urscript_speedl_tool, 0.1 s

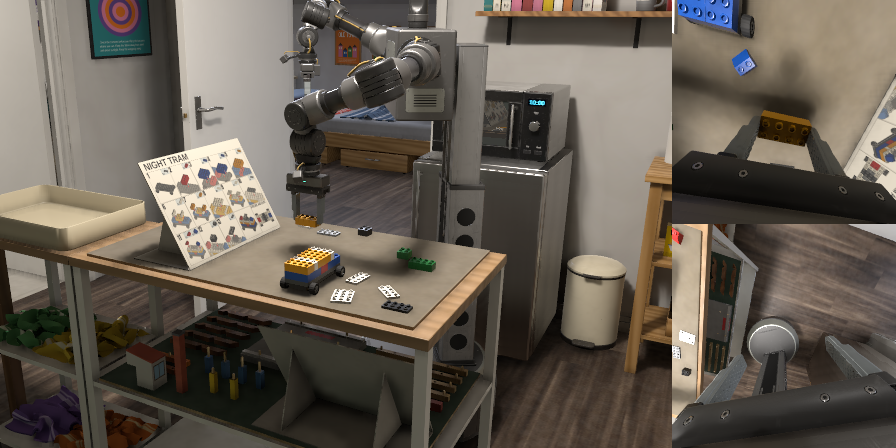R -100 286 2477, 0 100 0, -3 0 100, 110. L -73 529 1786, 0 100 0, -87 0 48, 63. Base. Camera 637, 0 29 96, 100 0 0

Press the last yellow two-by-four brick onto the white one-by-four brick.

speedl(in_tool([0.000, 0.000, 0.000, 0.00, 0.00, 0.00]), a=5) # right
rq_move(0) # right
speedl(in_tool([0.166, -0.176, 0.000, 0.00, 0.00, 0.00]), a=5) # left
rq_move(133) # left
set_base([0.000, 0.000, 0.00])
